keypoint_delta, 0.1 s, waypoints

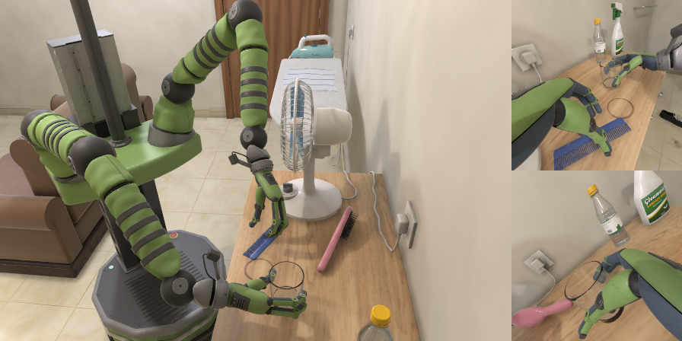R 29 732 598, 68 41 61, 67 0 -75, 84, tips 15 -9 144, 23 89 144, 6 90 144. L -26 721 789, -24 91 -33, -69 8 72, 57, tips 15 -5 146, 24 -78 144, 6 -77 144. Camera 1676, -3 56 83, 100 6 0

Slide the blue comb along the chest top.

R500500499508500490489501514t501509502i499488499m500496500 L503514495495500506498500497t500501500m500501500
